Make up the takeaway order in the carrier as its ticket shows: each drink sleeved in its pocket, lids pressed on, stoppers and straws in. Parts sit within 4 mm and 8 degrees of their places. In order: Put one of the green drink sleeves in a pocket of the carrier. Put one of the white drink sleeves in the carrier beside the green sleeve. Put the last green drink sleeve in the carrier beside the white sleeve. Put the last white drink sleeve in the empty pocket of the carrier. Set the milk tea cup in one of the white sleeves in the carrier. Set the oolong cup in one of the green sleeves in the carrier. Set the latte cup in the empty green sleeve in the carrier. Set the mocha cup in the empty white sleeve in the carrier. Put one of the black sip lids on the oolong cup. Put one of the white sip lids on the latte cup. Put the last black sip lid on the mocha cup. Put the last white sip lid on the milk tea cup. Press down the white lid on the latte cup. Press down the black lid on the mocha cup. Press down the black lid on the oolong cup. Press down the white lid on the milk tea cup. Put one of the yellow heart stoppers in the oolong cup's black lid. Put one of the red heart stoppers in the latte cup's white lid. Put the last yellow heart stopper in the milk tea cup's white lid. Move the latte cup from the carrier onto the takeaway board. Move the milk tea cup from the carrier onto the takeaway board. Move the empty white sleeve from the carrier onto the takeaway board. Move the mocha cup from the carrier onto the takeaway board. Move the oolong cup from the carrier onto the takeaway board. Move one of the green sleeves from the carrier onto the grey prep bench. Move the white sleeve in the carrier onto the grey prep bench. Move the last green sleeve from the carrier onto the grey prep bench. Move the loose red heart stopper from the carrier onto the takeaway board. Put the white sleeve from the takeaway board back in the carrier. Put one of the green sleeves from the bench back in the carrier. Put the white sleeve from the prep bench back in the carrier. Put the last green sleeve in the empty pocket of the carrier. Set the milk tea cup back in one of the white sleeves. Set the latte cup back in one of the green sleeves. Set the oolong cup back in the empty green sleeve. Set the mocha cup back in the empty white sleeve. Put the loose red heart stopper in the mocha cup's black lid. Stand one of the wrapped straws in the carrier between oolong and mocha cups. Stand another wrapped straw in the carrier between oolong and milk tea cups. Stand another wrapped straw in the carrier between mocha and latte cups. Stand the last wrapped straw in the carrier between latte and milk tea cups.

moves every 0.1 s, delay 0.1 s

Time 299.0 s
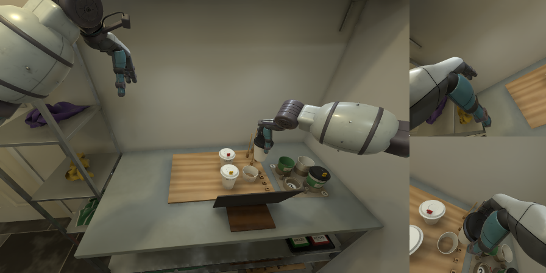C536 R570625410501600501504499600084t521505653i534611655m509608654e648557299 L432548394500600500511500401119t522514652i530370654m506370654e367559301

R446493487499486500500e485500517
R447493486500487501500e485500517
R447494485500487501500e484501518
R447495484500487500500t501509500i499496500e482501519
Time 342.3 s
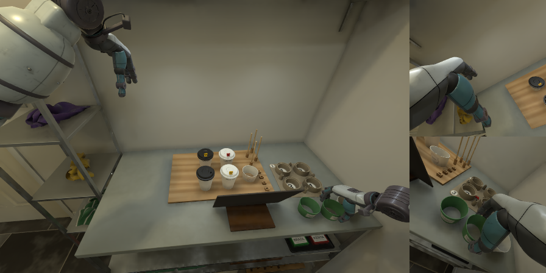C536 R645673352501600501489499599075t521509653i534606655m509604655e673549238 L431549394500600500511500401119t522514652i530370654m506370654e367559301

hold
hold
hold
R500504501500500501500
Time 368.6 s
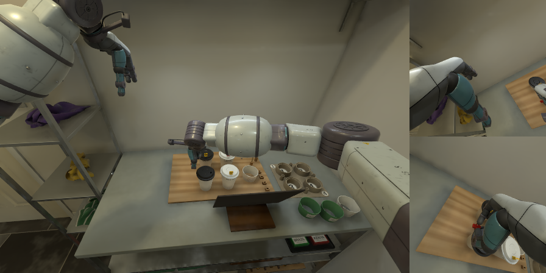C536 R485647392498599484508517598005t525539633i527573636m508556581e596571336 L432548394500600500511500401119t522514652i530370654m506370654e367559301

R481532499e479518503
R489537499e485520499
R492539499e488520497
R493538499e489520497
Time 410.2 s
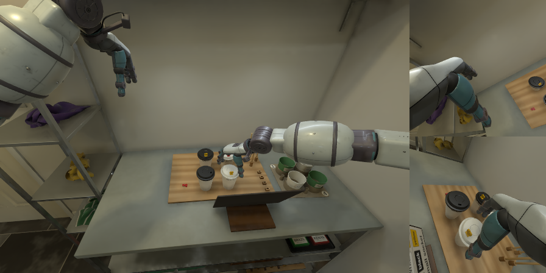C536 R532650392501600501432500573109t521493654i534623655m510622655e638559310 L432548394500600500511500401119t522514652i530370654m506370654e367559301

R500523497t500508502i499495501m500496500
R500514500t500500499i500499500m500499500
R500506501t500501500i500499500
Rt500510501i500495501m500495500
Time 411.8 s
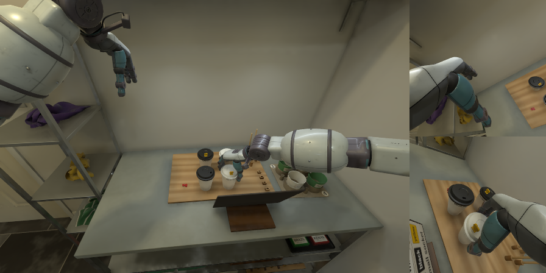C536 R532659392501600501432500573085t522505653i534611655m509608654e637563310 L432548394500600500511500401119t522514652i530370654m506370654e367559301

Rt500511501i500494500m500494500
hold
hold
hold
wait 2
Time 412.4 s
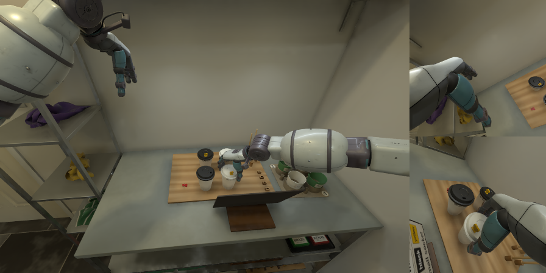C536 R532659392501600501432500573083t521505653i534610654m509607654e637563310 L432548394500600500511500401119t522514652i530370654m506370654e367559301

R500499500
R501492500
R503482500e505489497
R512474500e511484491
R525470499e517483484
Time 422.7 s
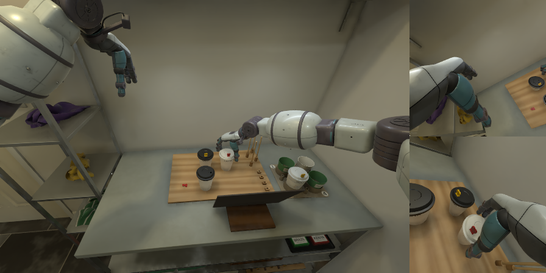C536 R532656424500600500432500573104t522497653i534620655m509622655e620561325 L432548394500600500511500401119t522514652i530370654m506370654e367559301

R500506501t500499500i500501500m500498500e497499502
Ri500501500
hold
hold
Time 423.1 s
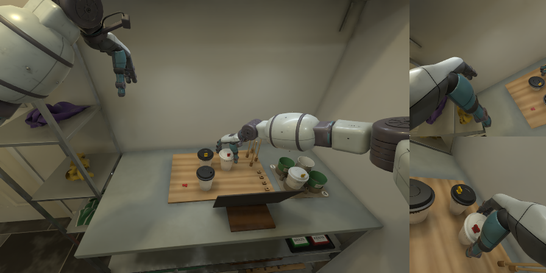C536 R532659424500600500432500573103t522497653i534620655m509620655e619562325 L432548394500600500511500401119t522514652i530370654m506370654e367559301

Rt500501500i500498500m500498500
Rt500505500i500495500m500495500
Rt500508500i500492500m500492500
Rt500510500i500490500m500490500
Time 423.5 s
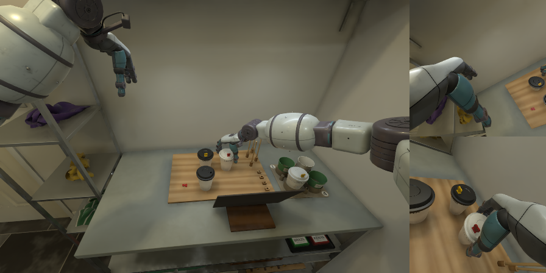C536 R532659424500600501432500573097t522500654i534617655m509617655e619562325 L432548394500600500511500401119t522514652i530370654m506370654e367559301

Rt500510500i500490500m500489500
Rt500499500i500501500m500501500
R500500500t500503500i499500500m500502500
Rt500507501i499498501m500501500
Rt500509501i500496501m500497500
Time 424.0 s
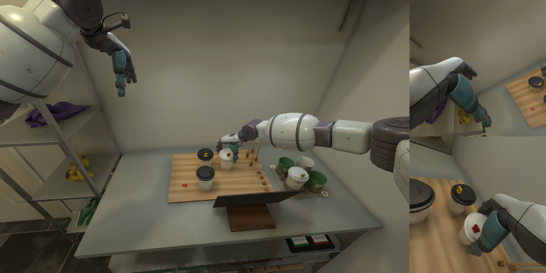C536 R532659424500600501432500573088t522503653i534612655m509611655e619562325 L432548394500600500511500401119t522514652i530370654m506370654e367559301

Rt500509500i500494500m500495499
Ri500493500
Rm500497500
Ri500495500
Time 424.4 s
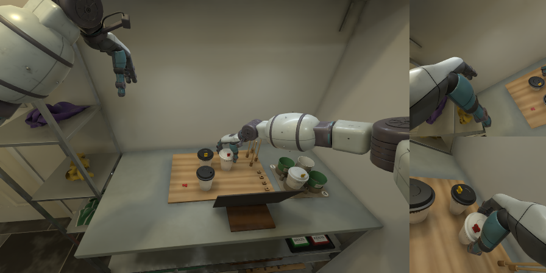C536 R532659424500600501432500573084t521505653i534610655m509609654e619562325 L432548394500600500511500401119t522514652i530370654m506370654e367559301

hold
R500498500
R500491500
R502483499
R510475494
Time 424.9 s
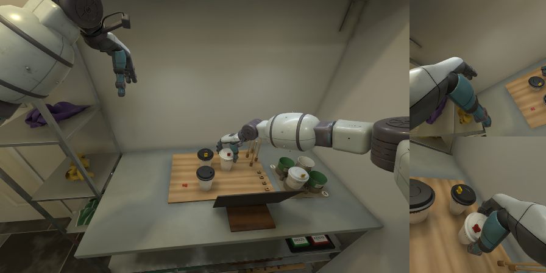C536 R532658424500600500432500573084t521506653i534611654m509609655e620561325 L432548394500600500511500401119t522514652i530370654m506370654e367559301

R520471488
R532472483
R540477479e534486473
R545483478e534488470
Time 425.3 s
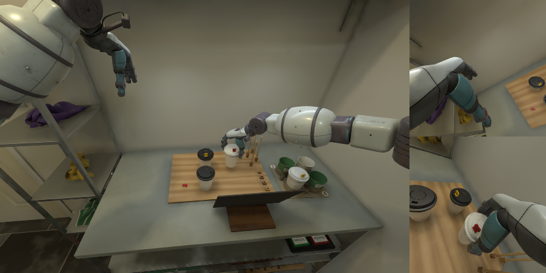C536 R540647420501600501432500573084t521506653i534611654m509609655e629556319 L432548394500600500511500401119t522514652i530370654m506370654e367559301

R546485480e533492469
R548488483499501500500t502508501e530495469
R549489486e527497469
R550486491e523496471
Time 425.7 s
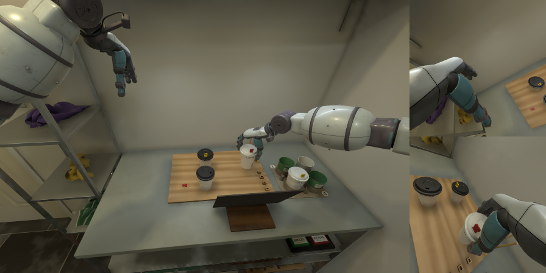C536 R561641411501600501432500574084t522506653i534611654m509609655e644552305 L432548394500600500511500401119t522514652i530370654m506370654e367559301

R551487494e519497474
R552489499e515499479
R551488504e512499483
R550488508e508500488
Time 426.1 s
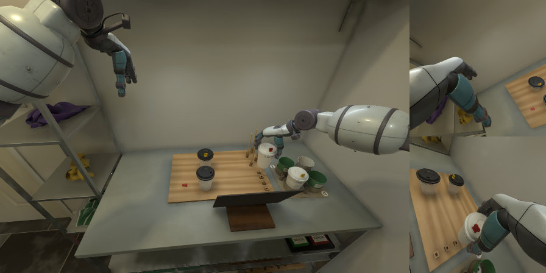C536 R583635409500600501432500574084t523505654i534611654m509609655e652551294 L432548394500600500511500401119t522514652i530370654m506370654e367559301

R550489512500501499500e505500492
R549491515e501501499
R547498514t499509500e499503502
R538505513e497505504
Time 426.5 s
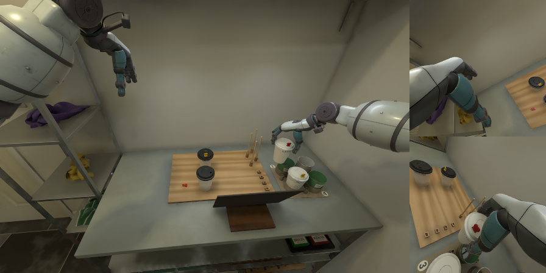C536 R605631413501600501433500574084t523505654i534611654m509609655e655552290 L432548394500600500511500401119t522514652i530370654m506370654e367559301

R528511510e496506506
R515513506
R506513502
R501506500
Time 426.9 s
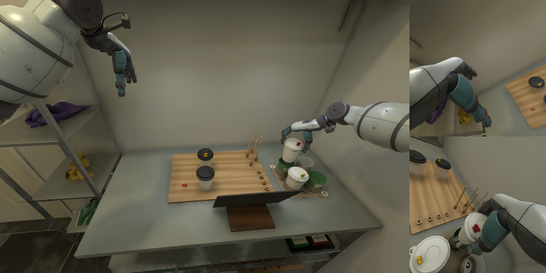C536 R618636417501600500433500574084t521506654i534611654m509609655e653554292 L432548394500600500511500401119t522514652i530370654m506370654e367559301

hold
hold
hold
hold
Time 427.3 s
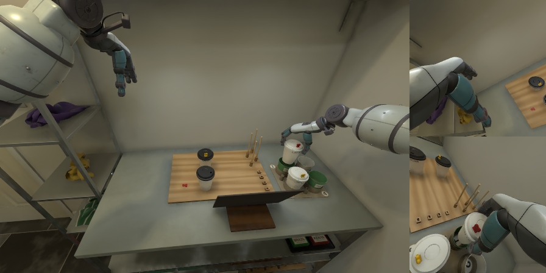C536 R618637417501600501433500574084t521506654i534611654m509609655e653555292 L432548394500600500511500401119t522514652i530370654m506370654e367559301

Rt502508500i499494500
hold
hold
hold
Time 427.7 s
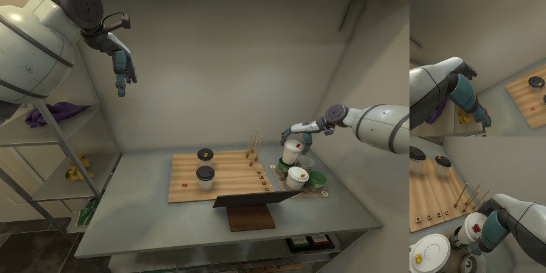C536 R618638417501600501433500574084t522506653i534611654m509609655e653555292 L432548394500600500511500401119t522514652i530370654m506370654e367559301

R498511499
R497524498501500499500
R498533499
R500533500501500500500e496511505
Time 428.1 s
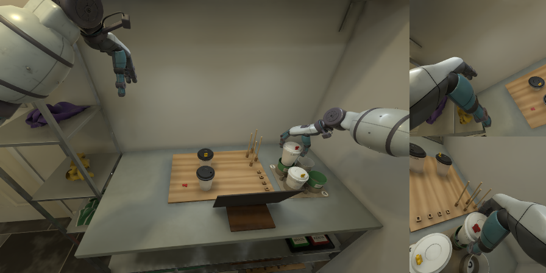C536 R618643417502600501433500574084t523506653i534611654m509609655e653557293 L432548394500600500511500401119t522514652i530370654m506370654e367559301

R500531500t499508501i499495501e495510506
R500526500
R499518500
R500514499
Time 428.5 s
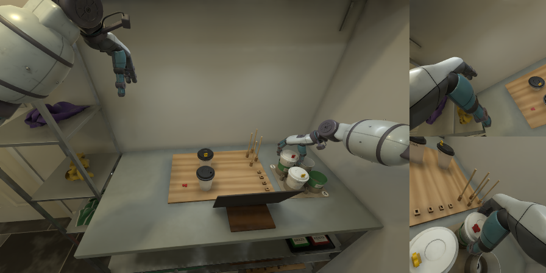C536 R617657417502600502433500574084t522505654i533611655m509609655e651562294 L432548394500600500511500401119t522514652i530370654m506370654e367559301

R499507499
hold
hold
hold
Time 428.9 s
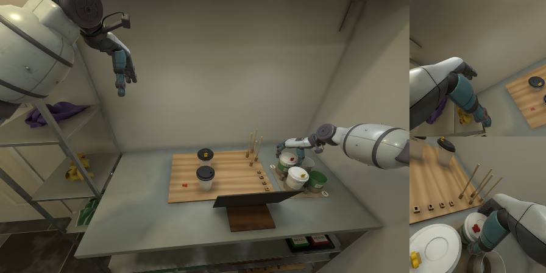C536 R617661417502600502433500574084t522505654i533611655m509609655e650564295 L432548394500600500511500401119t522514652i530370654m506370654e367559301

hold
hold
R500500500
hold
R500500500
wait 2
R500501500t500504500i500497500m500499500
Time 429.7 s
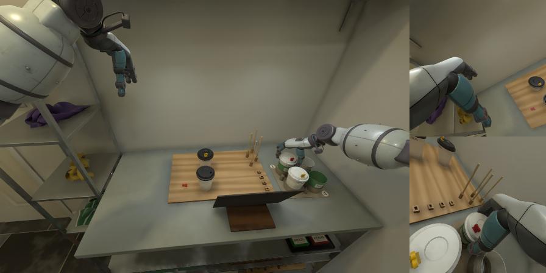C536 R618661417502600502433500574084t521505654i533611655m509609655e650564295 L432548394500600500511500401119t522514652i530370654m506370654e367559301

R500500500t501500500i500500501m500499500
Rt500499500i500501500m500501500
Ri500501500
Rt500499500i500501500m500502500
Rt500499500i500501500m500502500
Rt500495500i500505500m500505500
Rt500491500i500508500m500511500
Rt500491500i500508500m500511500
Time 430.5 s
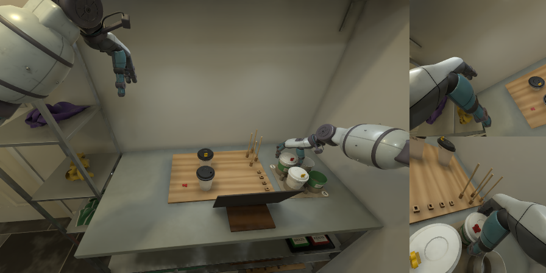C536 R618661417502600502433500574094t521500654i534616655m509613655e650564296 L432548394500600500511500401119t522514652i530370654m506370654e367559301

Rt500495500
Ri500502500
hold
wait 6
R500494500
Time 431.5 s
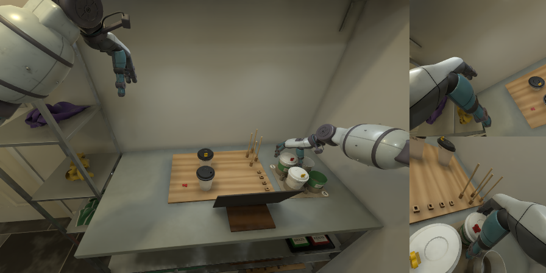C536 R618661417502600502433500574109t521493654i534623655m509623655e650564295 L432548394500600500511500401119t522514652i530370654m506370654e367559301

R500484500
R498475499
R496472497e506485494
R488477493
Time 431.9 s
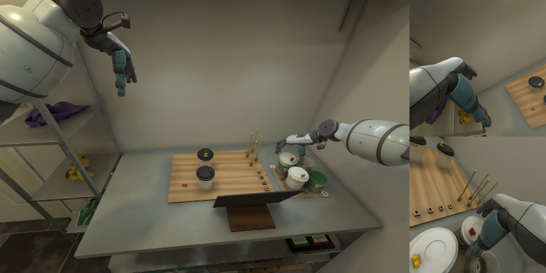C536 R617653417502600502433500574109t521493654i534623655m509623655e651562294 L432548394500600500511500401119t522514652i530370654m506370654e367559301

R474486488
R462495482
R455497479e505491494
R450498479500501501500e502490498
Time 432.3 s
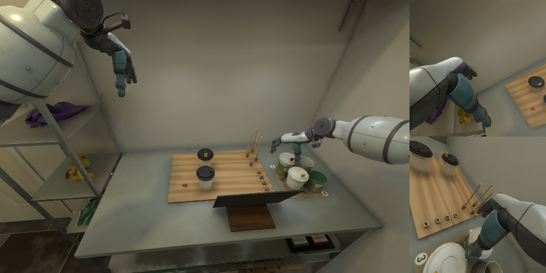C536 R605648411502600502433500574109t521493654i534623655m509623655e654557291 L432548394500600500511500401119t522514652i530370654m506370654e367559301

R448498480
R448498482
R447500484499500500500
R446499488e490496516
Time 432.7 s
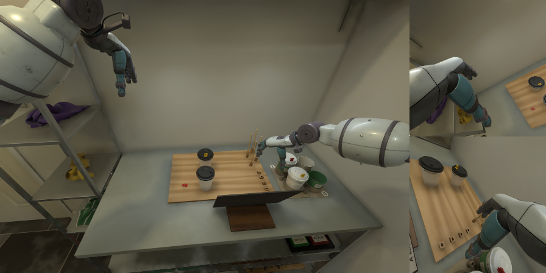C536 R582647403502600502434500575109t521493654i534623655m509623655e654554291 L432548394500600500511500401119t522514652i530370654m506370654e367559301

R446498493499501501500e487495520
R446498497e483498524
R446498501e479500526
R446498506e475501529
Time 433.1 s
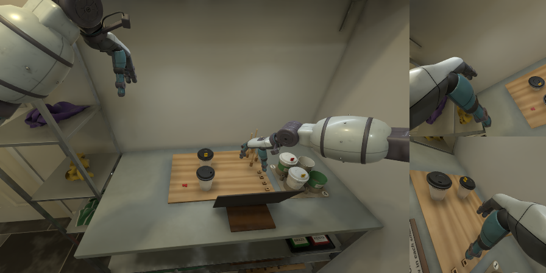C536 R558646399501600501435500576109t521493654i534623655m509623655e649552299 L432548393500600500511500401119t522514652i530370654m506370654e367559301

R446498511e471502532
R448500515e468504533
R449498520500501500500e466503532
R450498523e463502532
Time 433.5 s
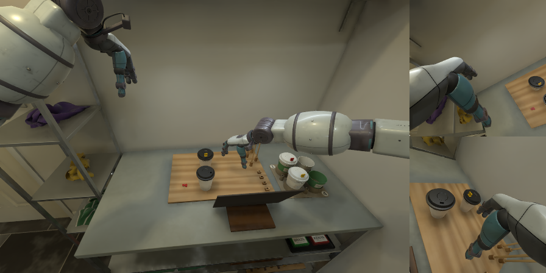C536 R535646405501600500435500576109t521493654i534623655m509623655e636553313 L432548394500600500511500401119t522514652i530370654m506370654e367559301

R451499524e460503531
R453498526e459504529
R454497528e457503526
R459502525e459505523
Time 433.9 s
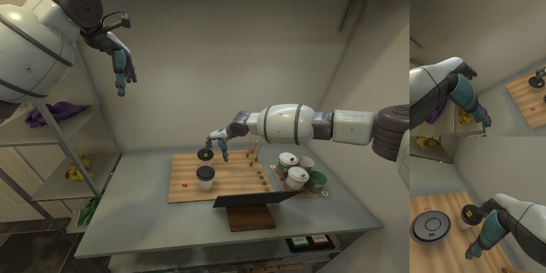C536 R514645416501600500435501576109t521493654i534623655m509623655e618554327 L432548394500600500511500401119t522514652i530370654m506370654e367559301

R466504522501501501500e466506518
R478509515
R490513507
R498510503501500500500
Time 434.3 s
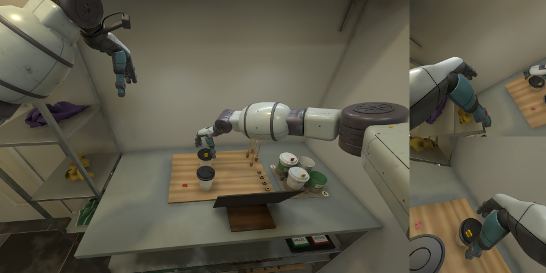C536 R501647424501600500436500577109t521493654i534623655m509623655e603557335 L432548393500600500511500401119t522514652i530370654m506370654e368559301

hold
R501501500
hold
hold
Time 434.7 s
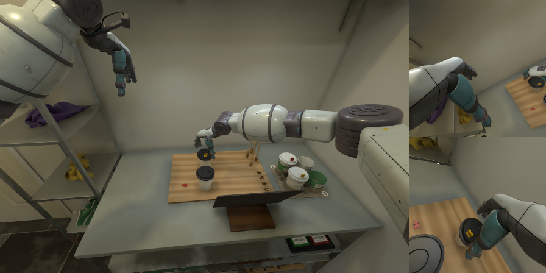C536 R500650424501600501436500577109t521493654i534623655m509623655e601559336 L432548394500600500511500401119t522514652i530370654m506370654e367559301

hold
hold
R502512499t500502500i500498500m500497500
R502523499t500503501i500499500m500498500
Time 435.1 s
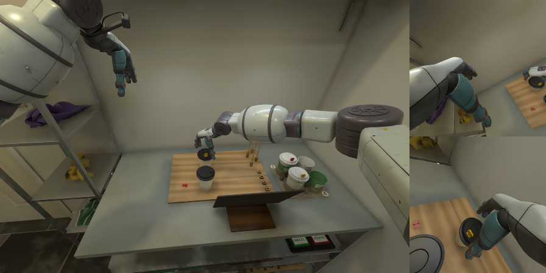C536 R500650424501600501436500577109t521493654i534623655m509623655e602559335 L432548394500600500511500401119t522514652i530370654m506370654e367559301

R501524499t500515502i500493501m500492500
R500513501t500501500i500499500m500499500
R500506500t500503500i500498500m500497500
Rt500513501i499493501m500492500
